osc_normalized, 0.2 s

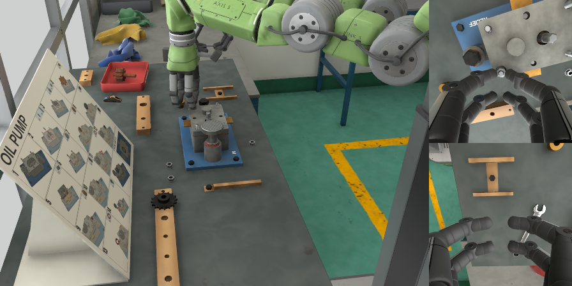R 445 -433 110, 0 0 -100, 100 1 0, 18, tips 18 -17 131, 18 17 130, -18 17 130, -18 -17 130. L 539 -168 90, 0 0 -100, 29 96 0, 9, tips 19 13 147, 18 -12 147, -18 -12 146, -18 11 146. Base. Camera 584 834 606, -10 -84 -54, -99 12 -2

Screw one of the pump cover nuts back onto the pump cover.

[0.002, -0.001, -0.001, 0.000, 0.000, 0.000, 0.71, 0.000, 0.000, 0.000, 0.000, 0.000, 0.000, 0.000, 0.000, 0.000, 0.000, 0.000, 0.000, -0.005, 0.049, -0.003, -0.009, -0.003, 0.695, 0.84, 0.000, -0.013, -0.004, 0.000, 0.000, 0.000, 0.000, 0.000, 0.000, 0.000, 0.000, 0.000, 0.000, 0.000, 0.000]
